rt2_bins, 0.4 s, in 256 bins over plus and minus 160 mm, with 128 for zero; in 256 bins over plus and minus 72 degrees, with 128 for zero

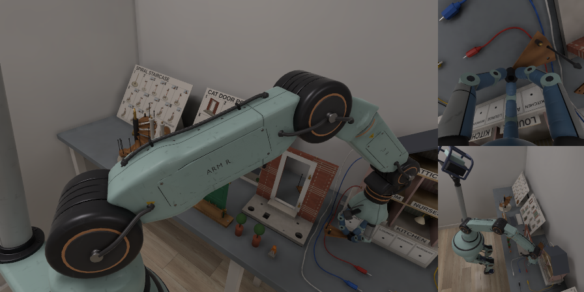R 504 -365 862, 0 1 -100, 85 52 1, 15, tips 0 -16 146, 14 8 146, -12 8 146. Base. Camera -145 -269 1418, 72 45 -52, 58 -81 10

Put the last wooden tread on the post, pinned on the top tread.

0 128 127 150 128 128 128 253 128 128 128 128 128 128 128 128 128 128 128 128
